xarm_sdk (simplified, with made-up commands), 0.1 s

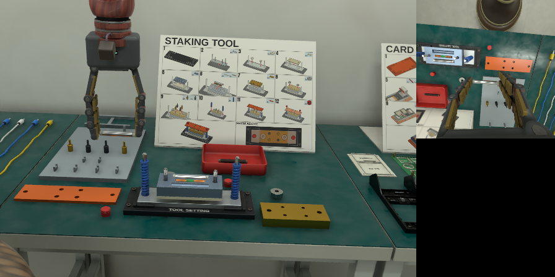R 591 12 946, 1 1 -100, -34 94 1, 69. Camera -103 -321 1246, 90 20 -39, 23 -97 4
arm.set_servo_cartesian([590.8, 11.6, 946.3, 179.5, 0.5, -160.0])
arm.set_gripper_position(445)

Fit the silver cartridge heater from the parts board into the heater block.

arm.set_servo_cartesian([580.7, -43.8, 956.8, 179.9, 0.1, -160.0])
arm.set_gripper_position(419)
